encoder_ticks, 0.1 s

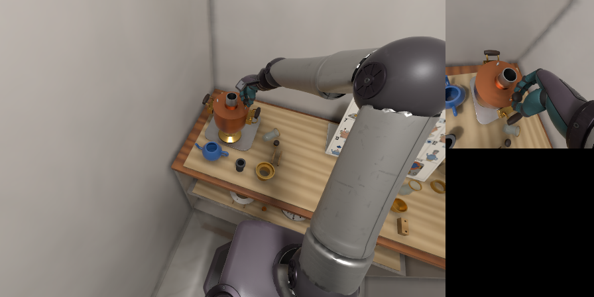R joints -12 36 16 92 13 19 -31, 568 290 273, -3 2 -100, 73 68 0, 20, tips 15 27 124, 24 62 125, 6 62 125, -10 43 56, -22 42 50. Torso joints 748. Base. Camera 6 179 858, 48 18 -86, 35 -94 0
1909,2456,2233,3095,2194,2266,1700,20,15,27,124,24,62,125,6,62,125,-10,43,56,-22,42,50,748,0,0,2048

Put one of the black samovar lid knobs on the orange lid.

1906,2458,2231,3092,2193,2270,1702,5,17,42,120,23,52,122,6,56,123,-10,43,55,-21,41,51,748,0,0,2048
